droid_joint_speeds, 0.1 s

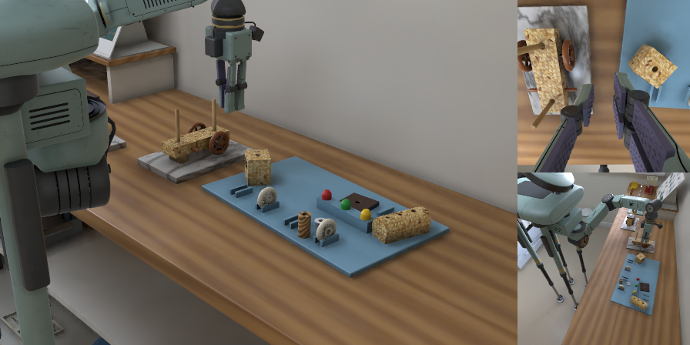R joints -76 109 71 100 68 104 -33, 657 180 160, 0 1 -100, 7 -100 -1, 21. Torso joints 618. Base. Camera -169 -967 632, 56 72 -41, 79 -62 1

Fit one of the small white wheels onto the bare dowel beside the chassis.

[0.12, -0.01, 0.01, 0.51, -0.12, -0.21, -0.51, 0.82, 0.000, 0.000, 0.000, 0.00]
